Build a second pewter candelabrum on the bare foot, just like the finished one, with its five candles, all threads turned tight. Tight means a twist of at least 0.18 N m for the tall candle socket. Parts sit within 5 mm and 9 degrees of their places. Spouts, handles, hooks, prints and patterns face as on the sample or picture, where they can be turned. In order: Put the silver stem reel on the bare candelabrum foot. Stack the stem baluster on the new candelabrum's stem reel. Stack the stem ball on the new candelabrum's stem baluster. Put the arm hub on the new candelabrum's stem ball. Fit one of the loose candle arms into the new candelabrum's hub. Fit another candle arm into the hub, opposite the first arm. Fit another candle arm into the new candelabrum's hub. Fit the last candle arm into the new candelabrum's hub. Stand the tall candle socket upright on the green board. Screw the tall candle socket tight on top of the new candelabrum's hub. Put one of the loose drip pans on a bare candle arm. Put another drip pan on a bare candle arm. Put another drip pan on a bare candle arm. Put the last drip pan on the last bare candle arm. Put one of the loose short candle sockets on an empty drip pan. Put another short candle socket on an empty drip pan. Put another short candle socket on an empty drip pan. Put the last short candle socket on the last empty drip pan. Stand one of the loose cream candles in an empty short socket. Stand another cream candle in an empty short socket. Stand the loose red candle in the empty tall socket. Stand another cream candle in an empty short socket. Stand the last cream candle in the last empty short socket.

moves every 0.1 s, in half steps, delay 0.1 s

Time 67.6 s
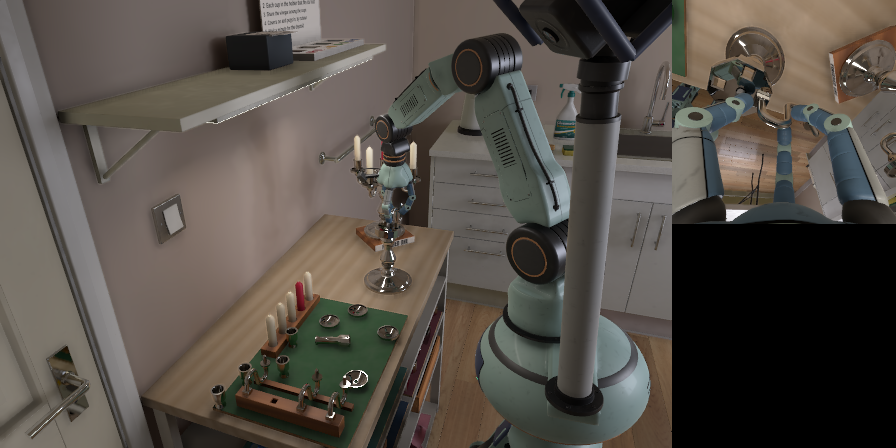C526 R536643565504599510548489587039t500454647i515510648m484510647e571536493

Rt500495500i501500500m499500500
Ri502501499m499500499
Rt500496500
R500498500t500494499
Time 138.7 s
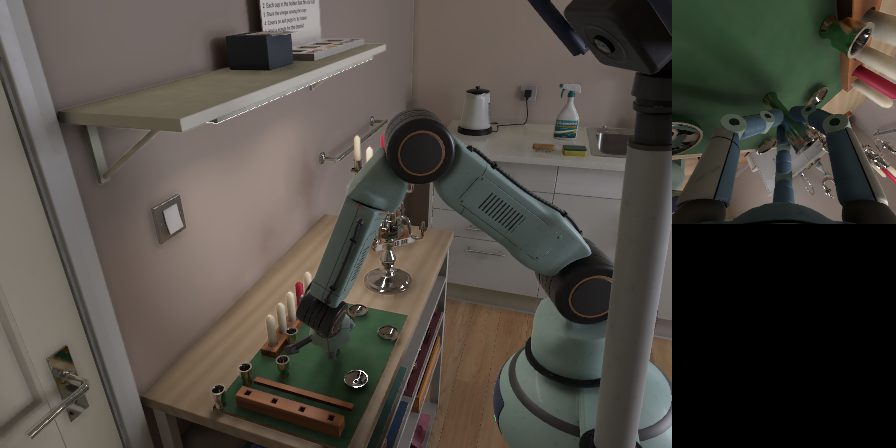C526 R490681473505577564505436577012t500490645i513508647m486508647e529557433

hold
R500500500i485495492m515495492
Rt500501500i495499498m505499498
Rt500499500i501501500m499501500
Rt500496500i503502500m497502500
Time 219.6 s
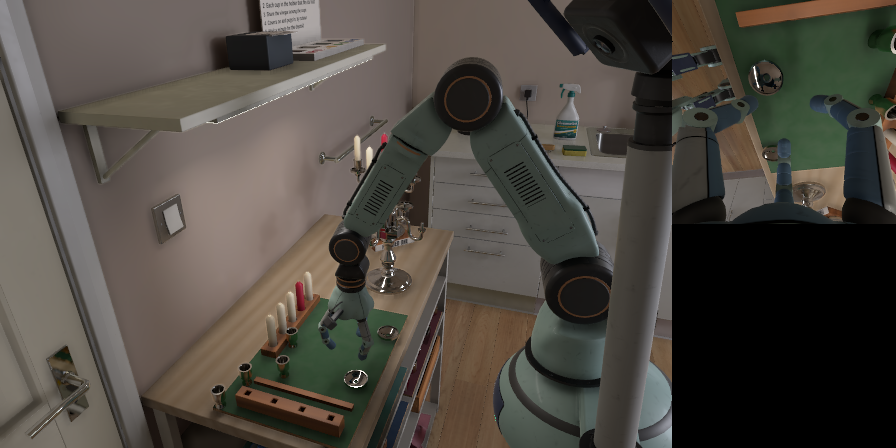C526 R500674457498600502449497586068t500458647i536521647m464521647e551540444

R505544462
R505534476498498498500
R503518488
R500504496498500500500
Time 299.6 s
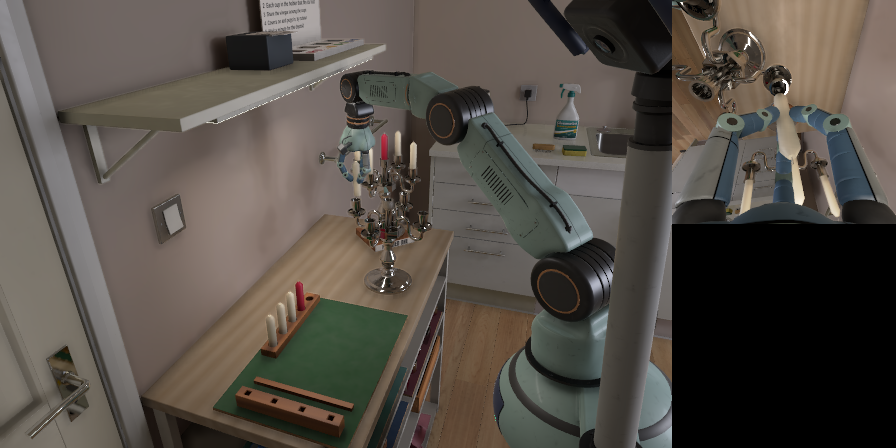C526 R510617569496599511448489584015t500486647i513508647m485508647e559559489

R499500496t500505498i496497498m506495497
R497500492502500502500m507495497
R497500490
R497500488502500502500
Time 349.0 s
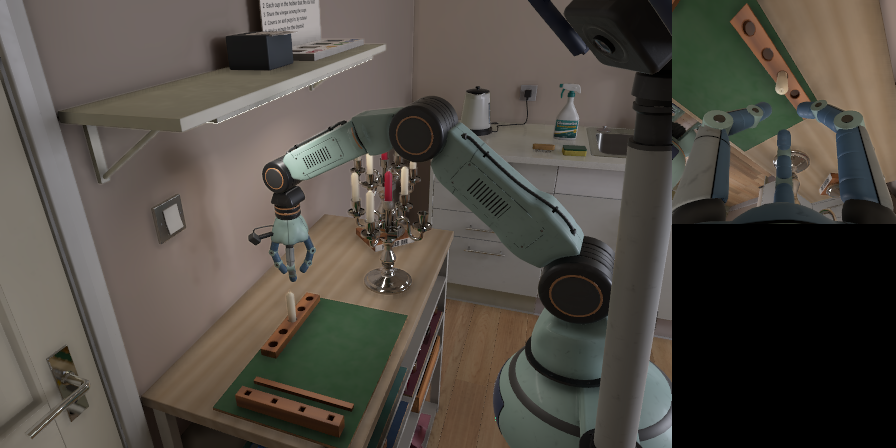C526 R466655504500600500497500600035t500475647i522513646m478513646e537558464

R485526490500500500500
R495512495
hold
hold
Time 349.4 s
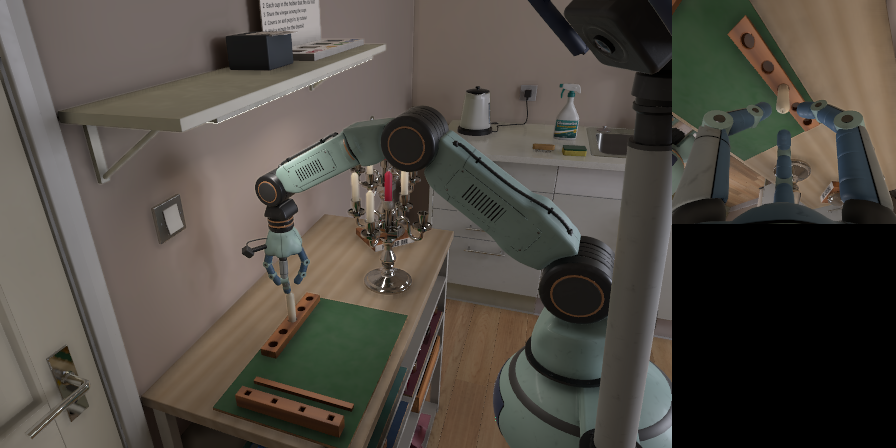C526 R463659502500600500497500600035t500475647i522513646m478513646e533563464

R502516500
R502532500t500504499i496498499m504497499
R502542502t500501500i498499500m501499500
R500542502t500503499i497498499m504498499
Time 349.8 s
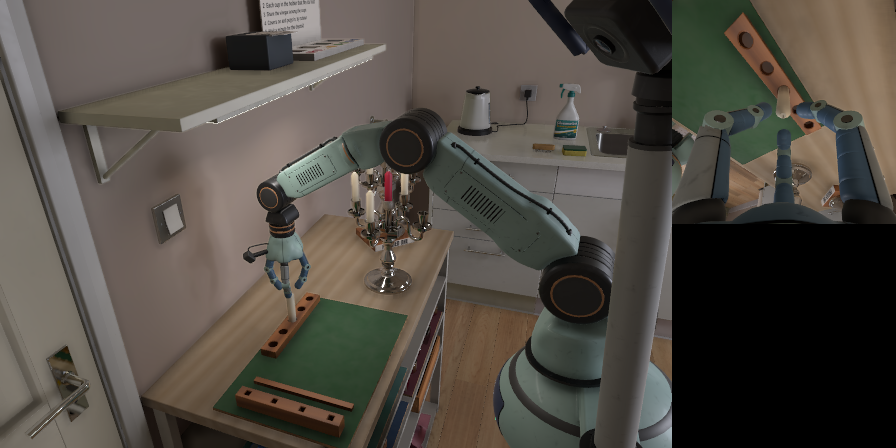C526 R463664502500600500497500600032t500477646i521512646m480512646e532564464

R500536500t500499501i500500501m499501501
R500526498
R500514500
Rt500499500m499500500
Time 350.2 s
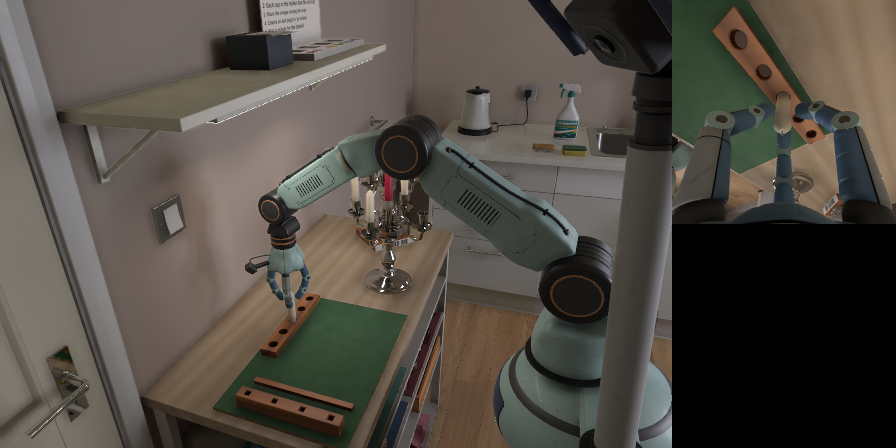C526 R463671502500600500497500600032t500476647i520512647m480512647e531567465

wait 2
Rt500506500i496497500m505497500
hold
Rt500506500i495497500
Rt500506500i495498500m505497500
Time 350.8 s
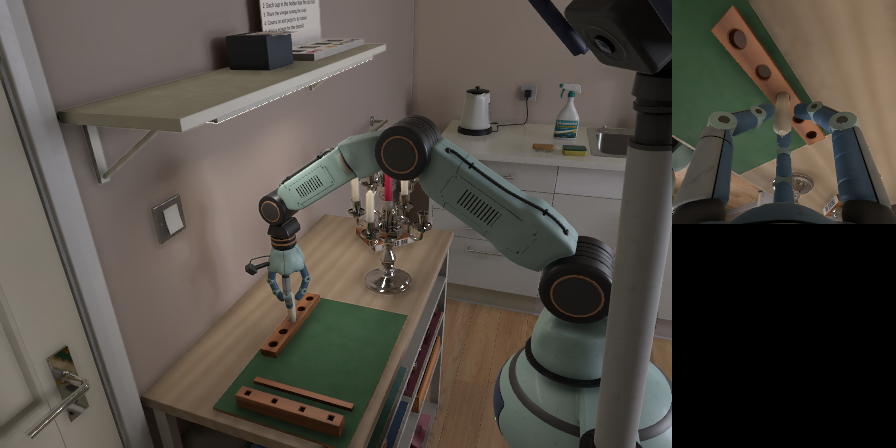C526 R463671502500600500497500600025t500480647i518510647m482510647e530567465

Rt500506500i495498500m505497500
Rt500506500i495497500m505497500
Rt500502499i498499499m503499499
Rt500505497i494496496m507496496
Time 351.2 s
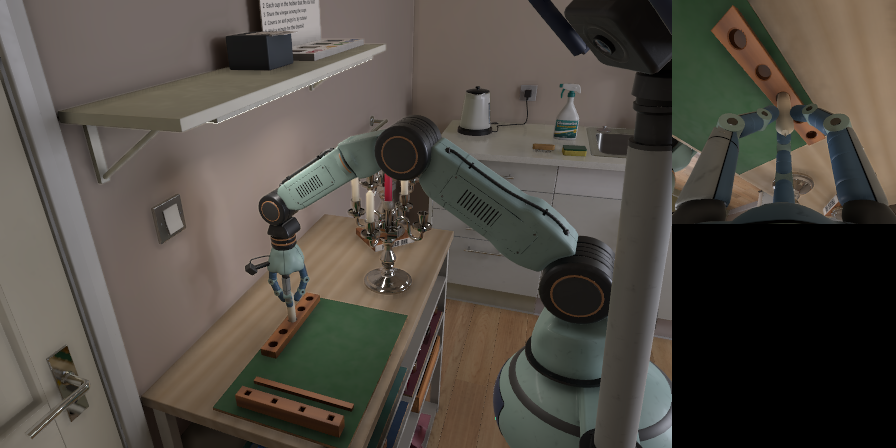C526 R463671502500600500497500600017t500485648i514509648m485508648e530567465

Rt500507496i491495495m509495495
hold
hold
Ri492495496
hold
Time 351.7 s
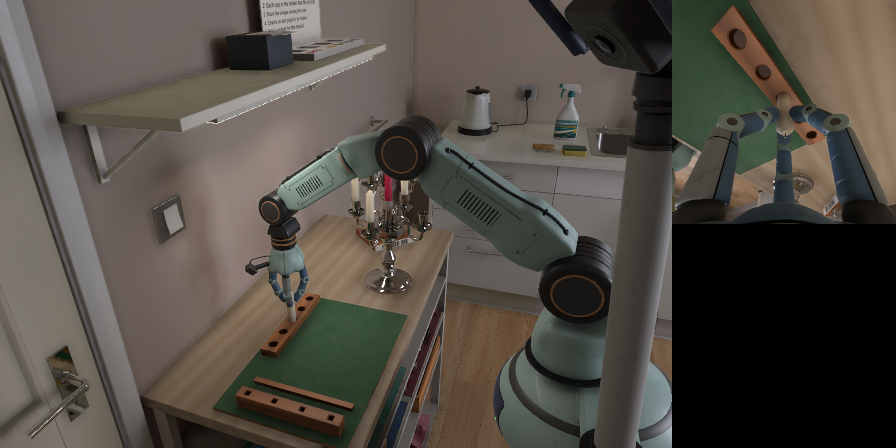C526 R463671502500600500497500600015t500485647i514508647m486508647e530567465

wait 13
R500494500t500506497i492496496m508494495
R500488500
R500480500
R500474500
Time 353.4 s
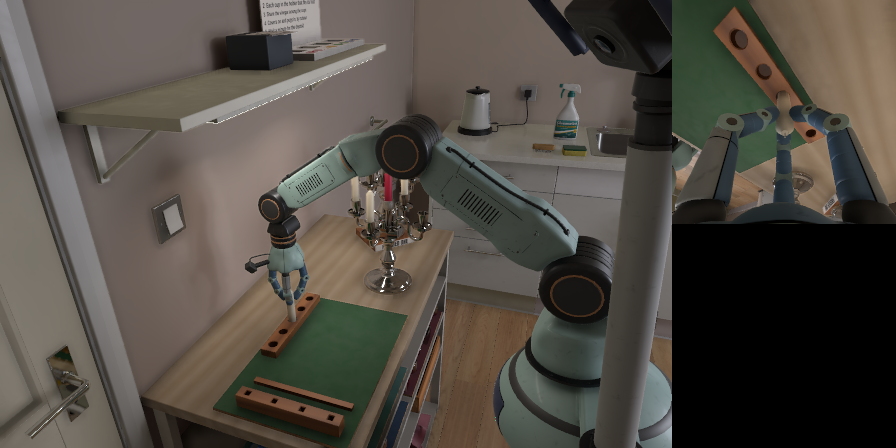C526 R463669502500600500497500600015t500485647i514508647m486508647e531567465

R500466500
R502462500
R512462501
R526462503498502500500
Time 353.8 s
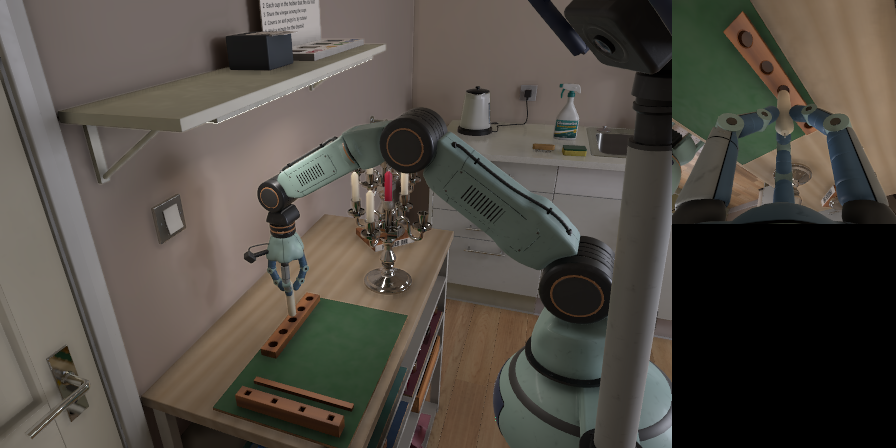C526 R464662502500600500497500600015t500485647i514508647m486508647e533563464

R546454506
R561444510498500498500
R575438513
R579436514498500498500
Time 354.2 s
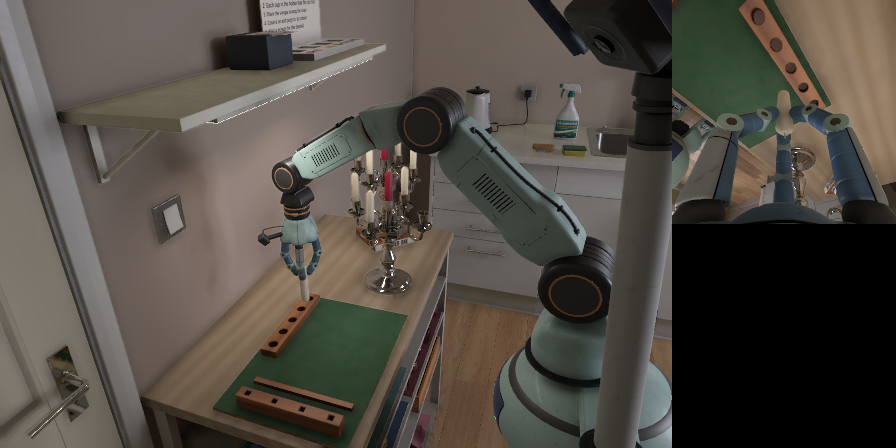C526 R474651504500600499497501600015t500485647i514508647m486508647e540554463

R583436514
R585438516498500498500
R586438519
R586440521
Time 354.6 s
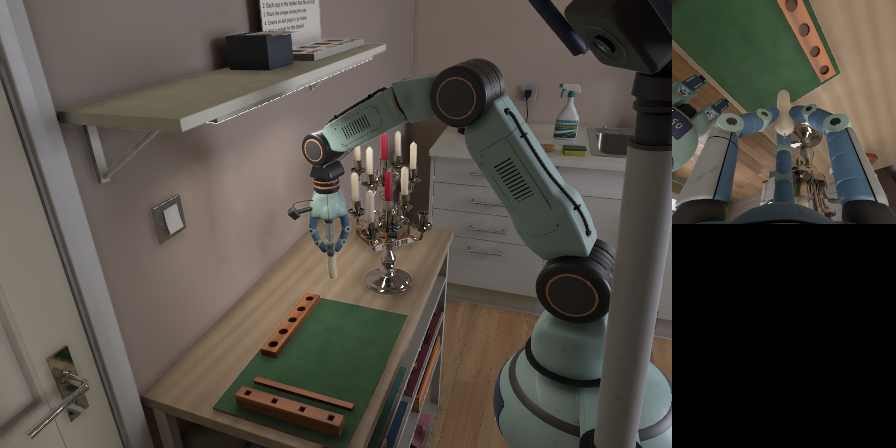C526 R493638507501600498497502600015t500485647i514508647m486508647e554543460

R588440523
R588442523
R586446525
R587446529500500500500
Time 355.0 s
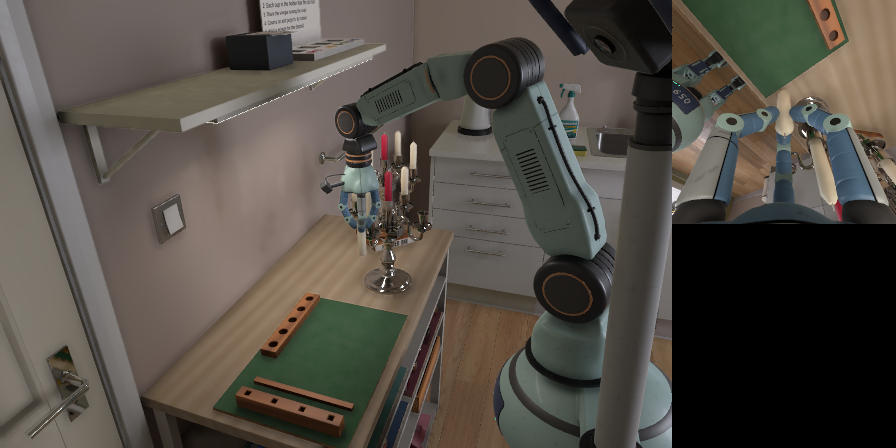C526 R512625512501600498497502600015t500485647i514508647m486508647e567534456

R587450533
R588452535
R588458541
R585462547502500500500
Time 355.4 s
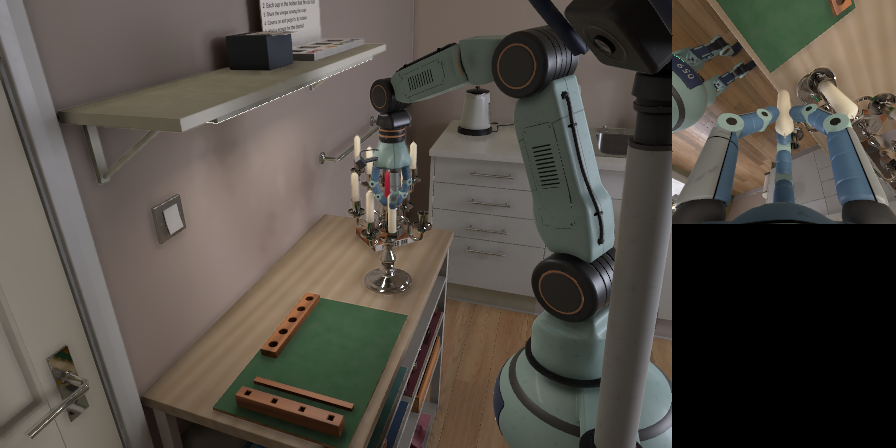C526 R531614519500600498497502600015t500485647i514508647m486508647e578530452

R582470552
R577480560502500500500
R561494560502500500500
R545504558504500500500
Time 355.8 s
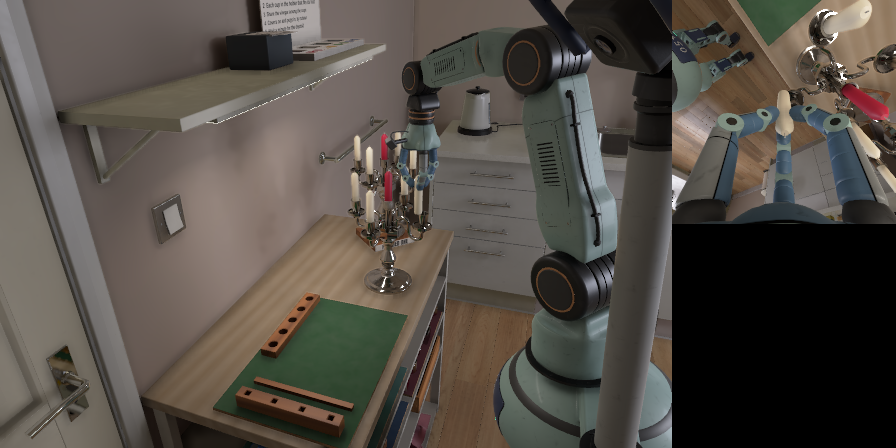C526 R548609531499600499497501600015t500485647i514508647m486508647e583529453

R527508546
R516510532
R508508517
hold
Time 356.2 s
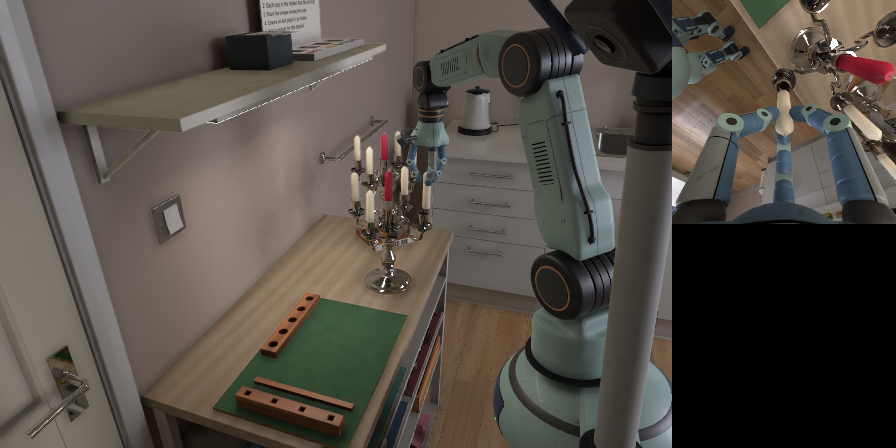C526 R554610540498600500497500600015t500485647i514508647m486508647e583531459

hold
hold
hold
R498500500
R496500498
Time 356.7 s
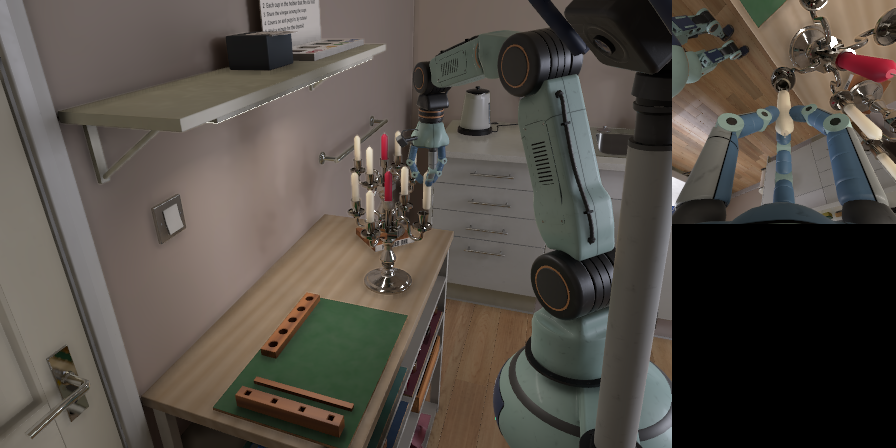C526 R554610540499600501497499600015t500485647i514508647m486508647e583531459

R495500495
R493502493500500502500
R493504493
R495506495
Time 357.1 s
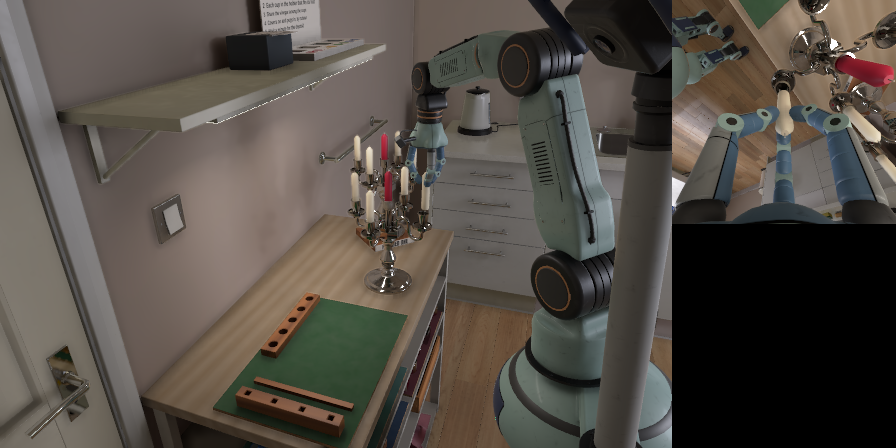C526 R552611539498600501497499600015t500485647i514508647m486508647e583531459

R496506498
R496508498498500502500
R498508498
R500510500
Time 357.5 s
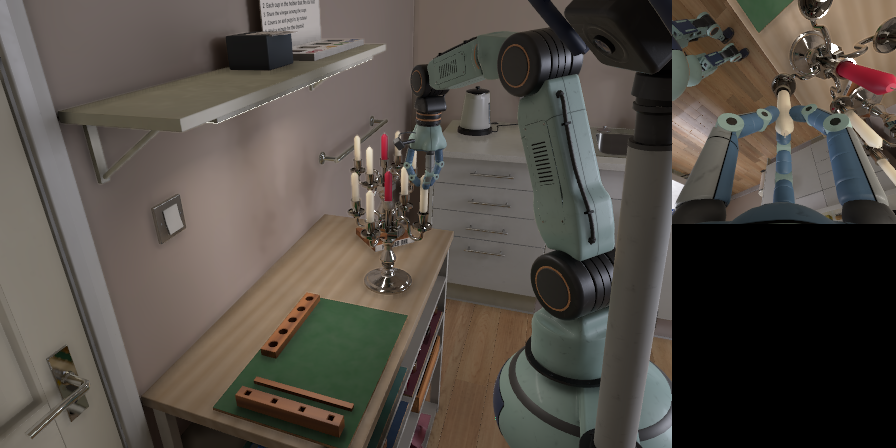C526 R551612539497600500497500600015t500485647i514508647m486508647e582531459

R500510500
R500510500
R500508500
R500500500
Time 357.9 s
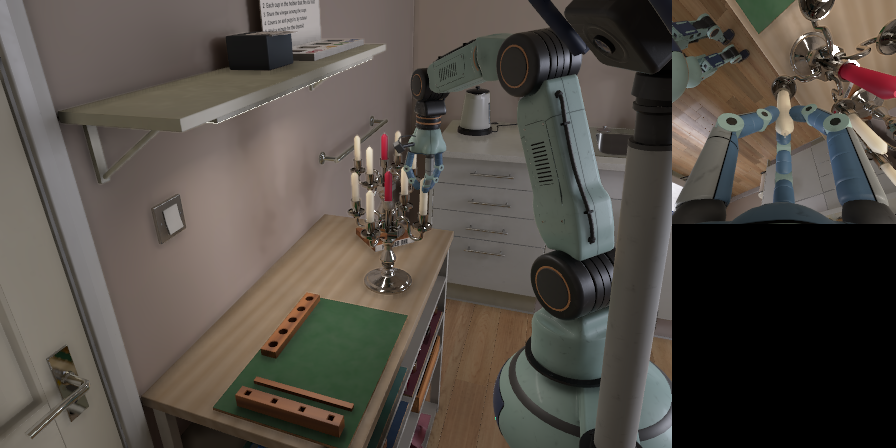C526 R551614539497600500497500600015t500485647i514508646m486507646e582531459

Ri493495496m508496496
hold
hold
hold
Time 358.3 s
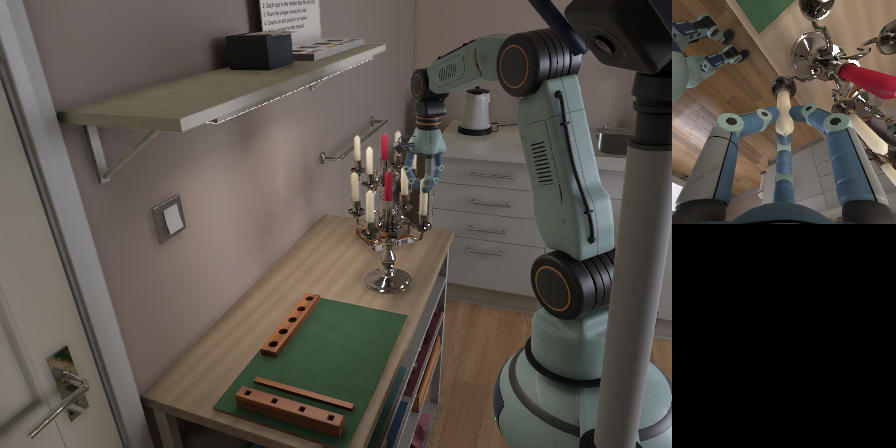C526 R551614539497600500497500600015t500485647i514508646m486508646e582531459

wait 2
Rt500512494i486492492m514491492
Rt500518490i478488486m521487486
R500502500t500519489i476487484m523486484
R500506500
R500510500
R500512500
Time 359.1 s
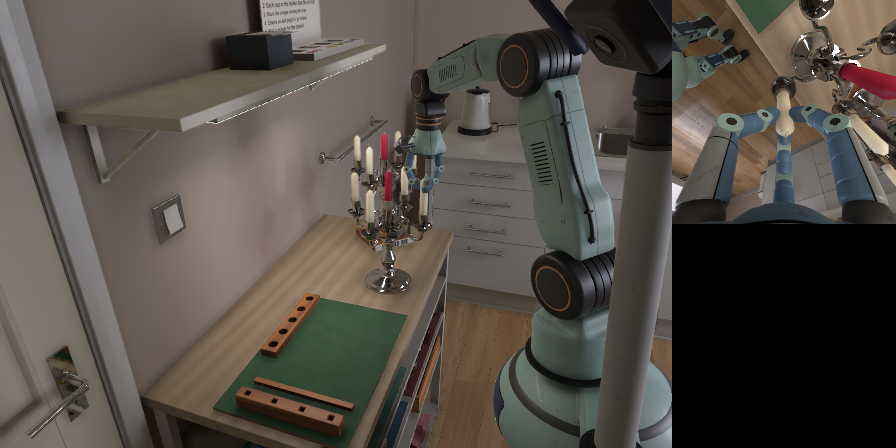C526 R551615538497600500497500600013t500486646i513508646m487508646e582531459

R500514500t500518490
R500514500
R500516502
R498516502
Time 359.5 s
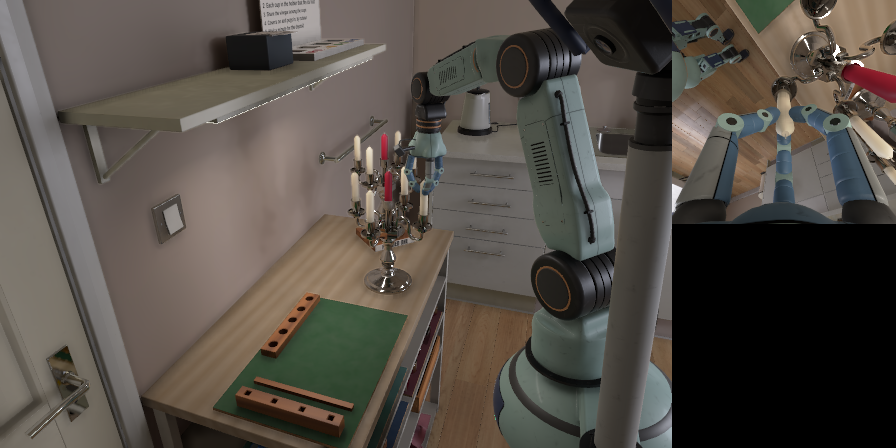C526 R552616538497600500497500600013t500486646i513508646m487508646e582531460

R498516500
R500516500
R500518500
R500518502
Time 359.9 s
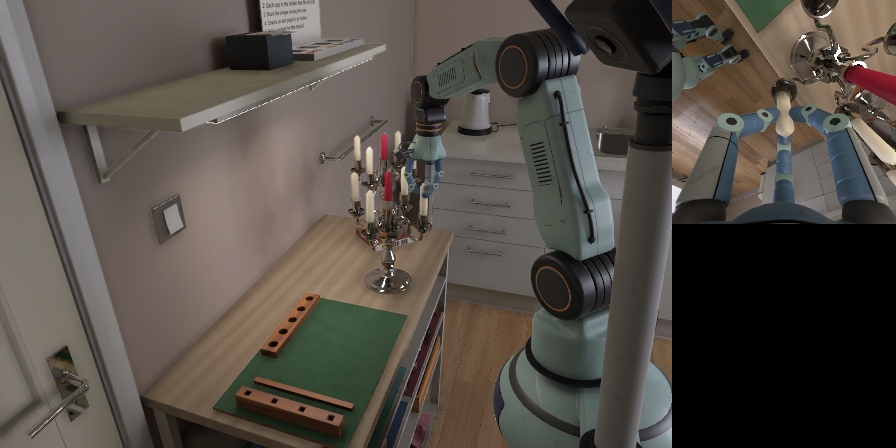C526 R551618538497600500497500600013t500486646i513508646m487507646e582532460

hold
R500500502
hold
hold
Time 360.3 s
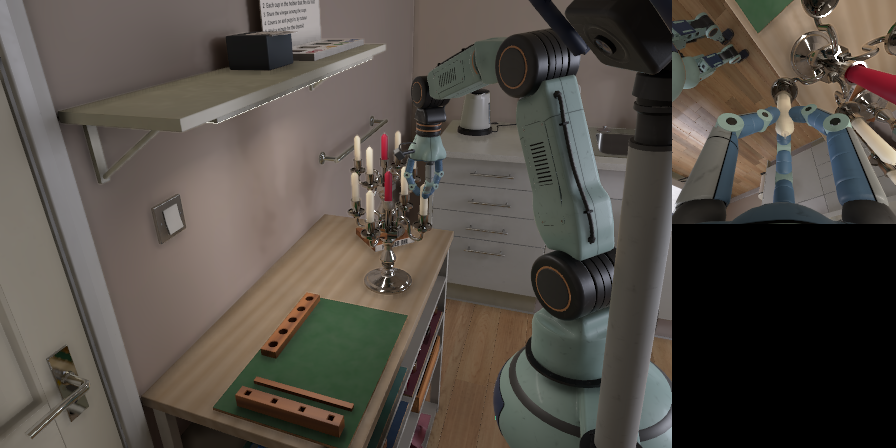C526 R552618539497600500497500600013t500486646i513507646m487507646e582532460

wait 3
R498502500t500510495i487492493m513492493
R500500500t500501500i499499500m501499500
R500500500t500498500i502501500m498501500
Rt500496500i503502500m497502500
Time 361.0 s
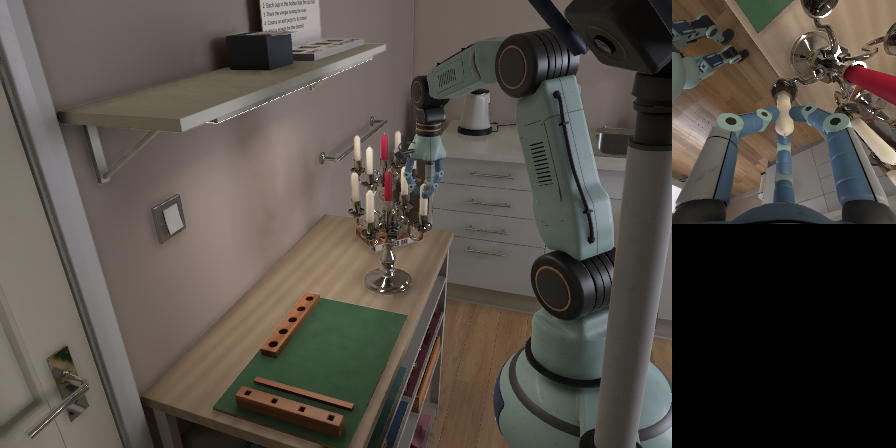C526 R551618539497600500497500600016t500485647i514508646m486508646e582532460

Rt500491499i507505499m492505499
Rt500489500i509505500m491505500
Rt500493500i506504500m494504500
hold
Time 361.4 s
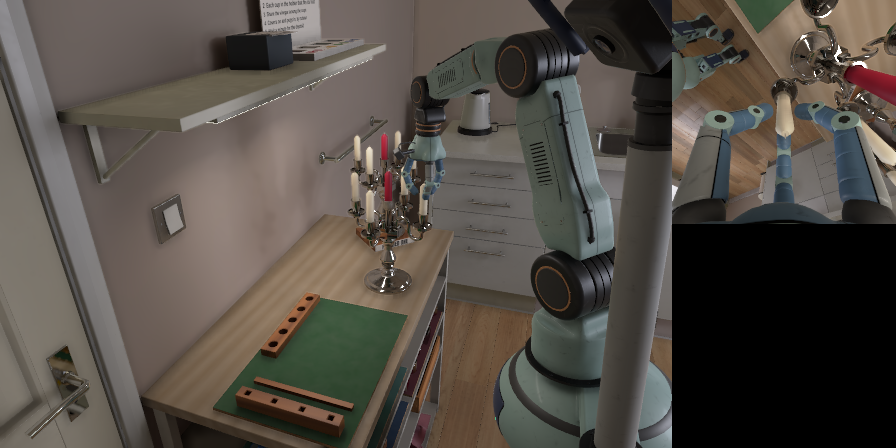C526 R551618538497600500497500600033t500475646i521512646m479512646e582532460

R502500502t500495500i505503500m496503500
R513494508
R526488515
R534484520m498501501
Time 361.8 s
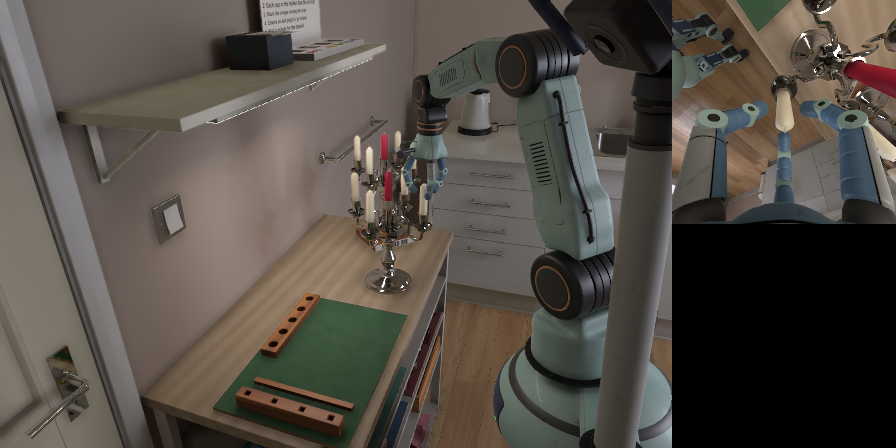C526 R553617540497600500497500600044t500470646i526515646m475515646e582532461

R538486521
R541486507
R547486492
R560486473498500500500
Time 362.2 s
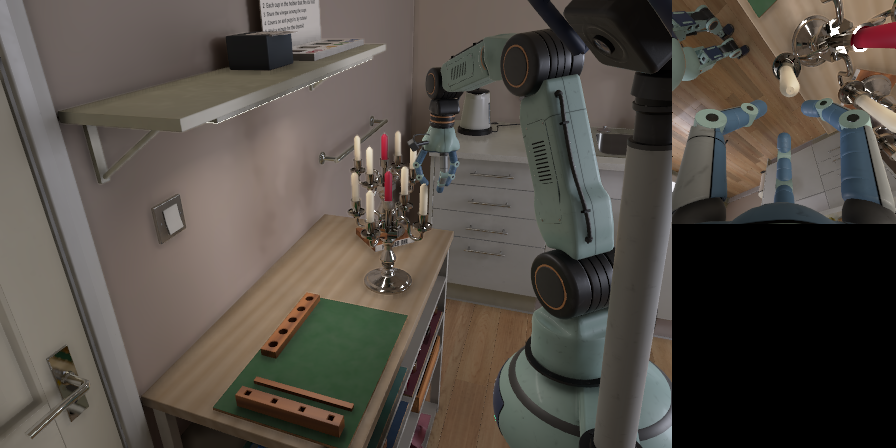C526 R562614542497600500497500600046t500469646i527516646m473516647e584531461

R572488458
R579490447
R580492441
R570494442
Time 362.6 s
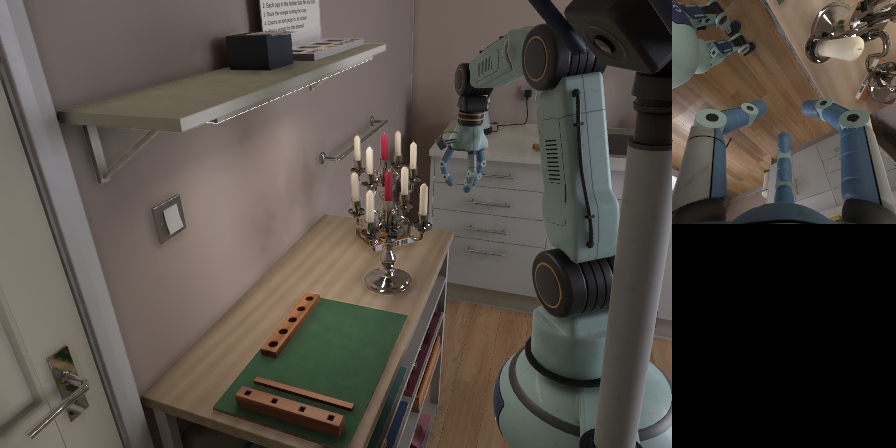C526 R578612533497600499497501600046t500469646i527516646m473516647e589528452

R557496449500500498500
R543498461
R530498471500500498500
R514498484
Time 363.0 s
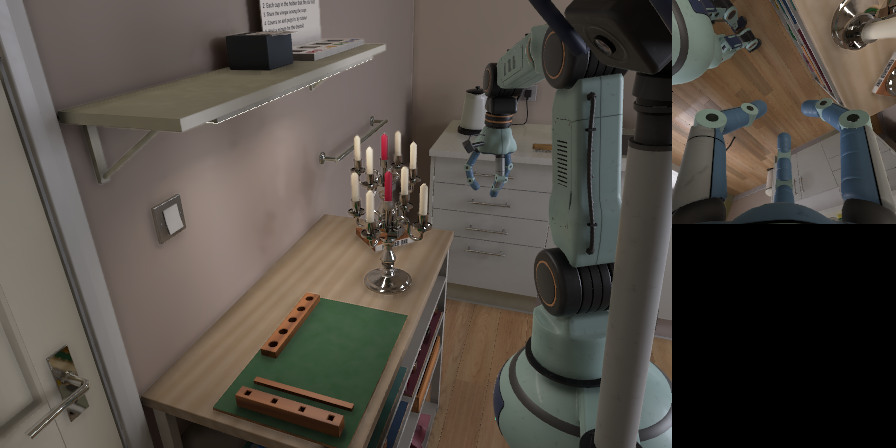C526 R589611523497600500497500600046t500469646i527516646m473516647e592525440

hold
R500500500
hold
hold
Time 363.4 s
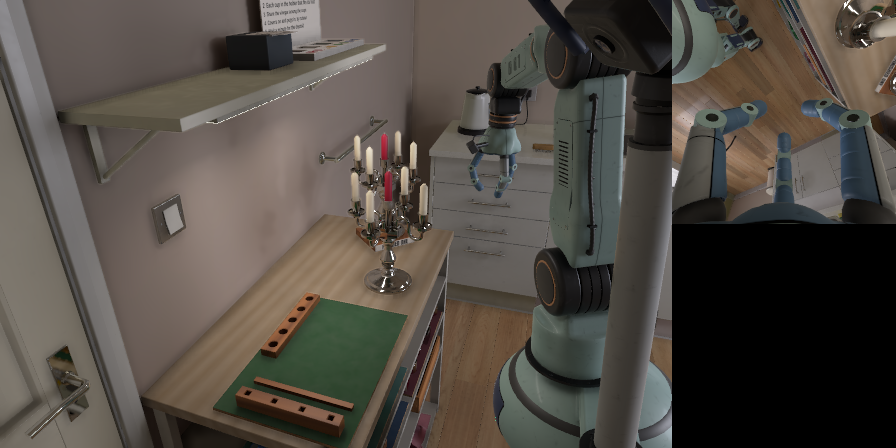C526 R590611522498600500497500600046t500469646i527516646m473516647e592525438

hold
hold
hold
hold
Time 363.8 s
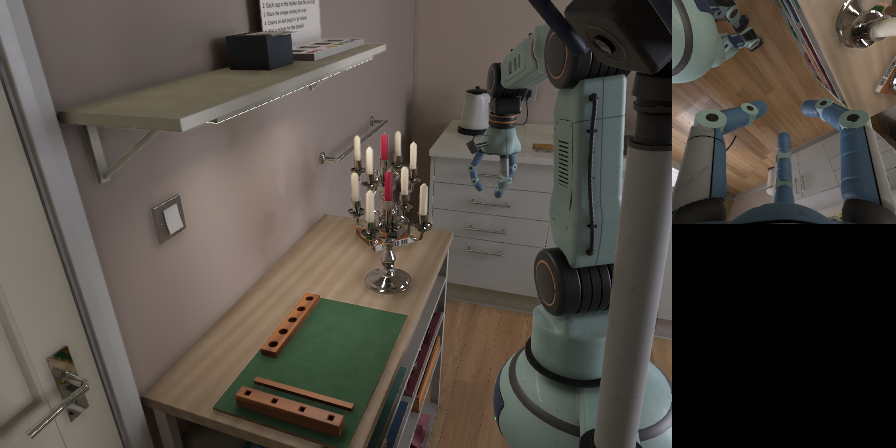C526 R590611522498600500497500600046t500469646i527516646m473516647e592525438

hold
hold
hold
hold
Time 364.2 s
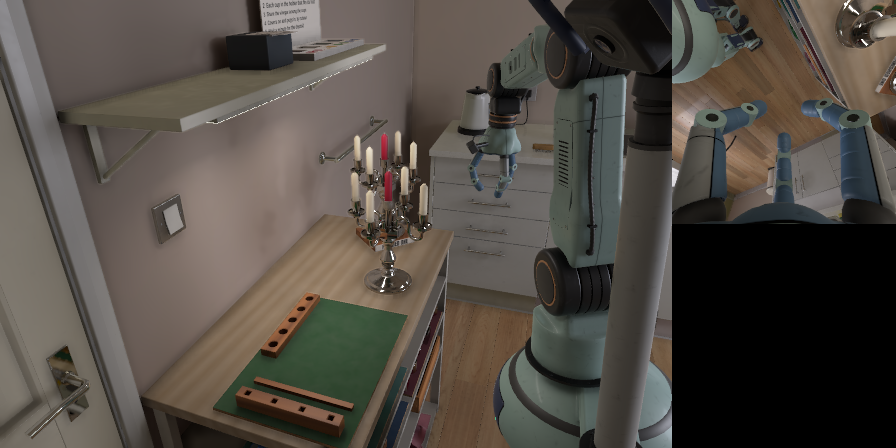C526 R590611522498600500497500600046t500469646i527516646m473516647e592525438

done
